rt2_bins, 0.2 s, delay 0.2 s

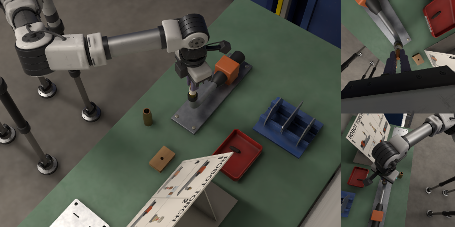R 795 47 182, 0 1 -100, 89 -46 0, 11. Camera 1166 -556 1265, -30 40 -87, 83 55 -3

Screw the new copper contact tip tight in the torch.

0 128 128 128 128 128 128 203
